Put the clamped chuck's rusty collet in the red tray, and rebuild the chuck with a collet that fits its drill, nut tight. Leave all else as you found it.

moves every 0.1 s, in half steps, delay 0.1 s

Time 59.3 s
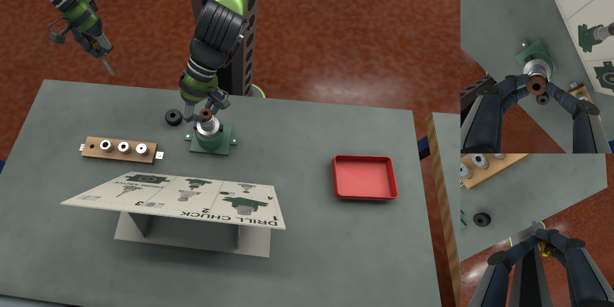C568 R411637381489599506412488546000t500493645i512506646m488511647e414604468 L480650341500600500428500430023t500521644i512480646m488481646e514603437

L500448503
L515444497
L543450488
L576466478
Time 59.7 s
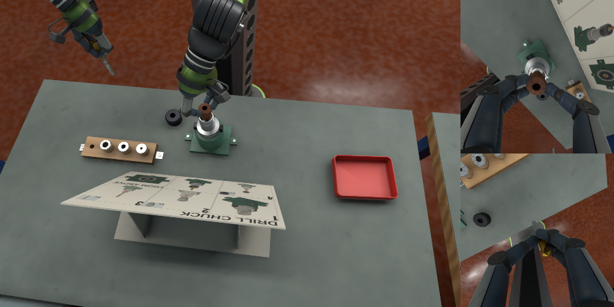C568 R411637381489599506412488546000t500493645i512506646m488511647e414604468 L481643341500600500428500430023t500521644i512480646m488481646e513603436

L605486471
L624506465
L631516463
L632524462
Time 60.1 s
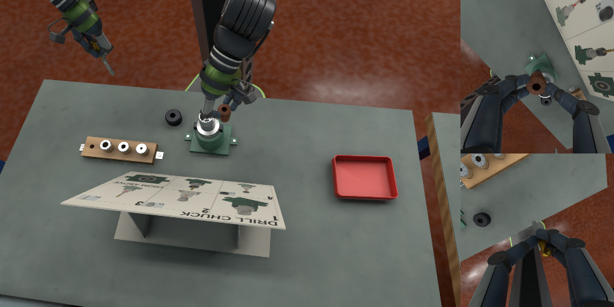C568 R411637381489599506412488546000t500493645i512506646m488511647e414604468 L495639336499600500428500430023t500521644i512480646m488481646e510603432

L632526462
L632530462
L631530463
L629532462
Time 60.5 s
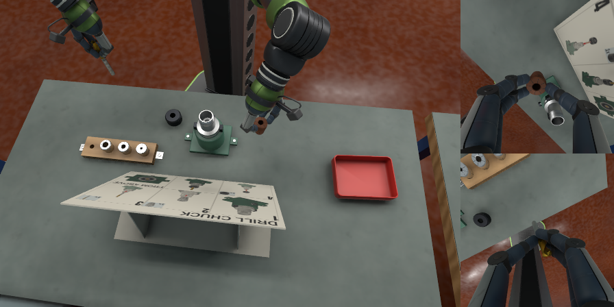C568 R411637381489599506412488546000t500493645i512506646m488511647e414604468 L517644329499600500428500430023t500521644i512480646m488481646e509604424

L629532462500498497500
R500498503 L629532462
L631534463
L631534463
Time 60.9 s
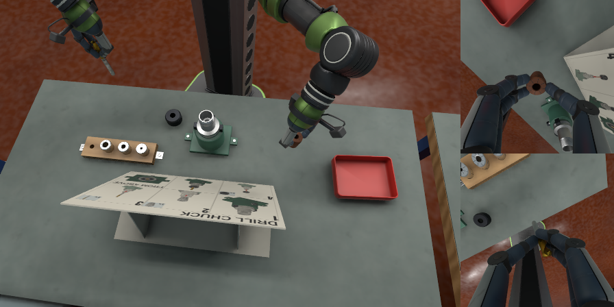C568 R411637381489599506412488546000t500493645i512506646m488511647e414604468 L539650322499600500429500430023t500521644i512480646m488481646e514604412

L631534463
L628534464
L628536464
L625536464
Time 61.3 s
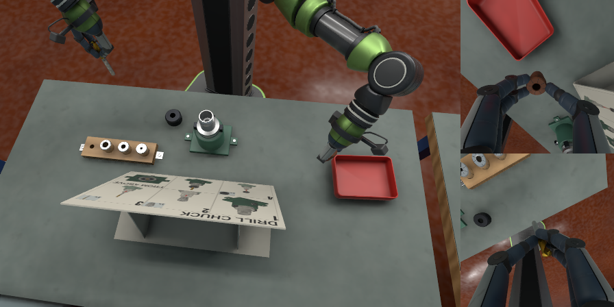C568 R411637381489599506412488546000t500493645i512506646m488511647e414604468 L561656316500600501429500430023t500521644i512480646m488481646e525600399

L625534464
L612530468
L590522477
L558514487
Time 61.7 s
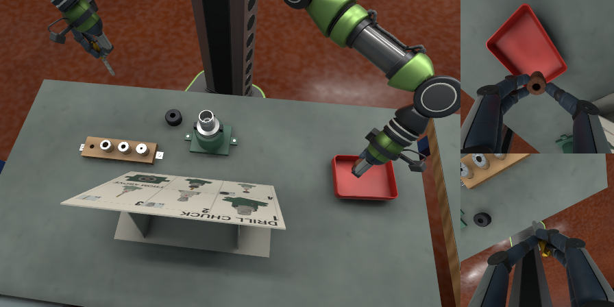C568 R411637381489599506412488546000t500493645i512506646m488511647e414604468 L581663309500600501429500430023t500521644i512480646m488481646e539592387

L529504495
hold
hold
hold
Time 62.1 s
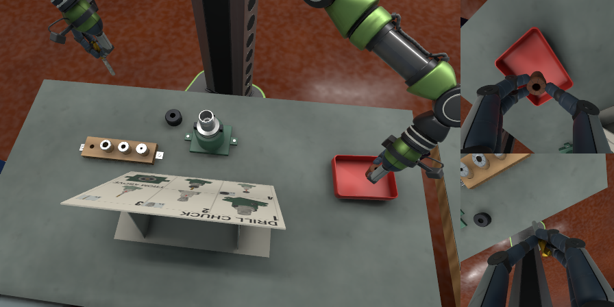C568 R411637381489599506412487546000t500493645i512506646m488511647e414604468 L589665307500600500429500430023t500521644i512480646m488481646e545588382

hold
L500514503
L500532503
L500552503
